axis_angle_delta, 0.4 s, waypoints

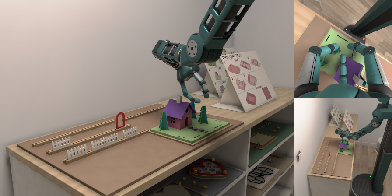R 355 -300 933, -62 0 -79, 6 100 -5, 30, tips 0 -23 152, 20 12 153, -20 12 153. Base. Camera -107 744 1193, 56 -80 -23, -82 -57 -1

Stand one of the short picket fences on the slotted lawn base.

position: 2.0 3.5 4.1; rotation: 0.30 -0.36 0.88 7.3; gripper: 2.3; thumb: 0.0 0.3 -0.1; index: -0.4 -0.2 -0.2; middle: 0.4 -0.2 -0.2
base: 0.0 0.0 0.0
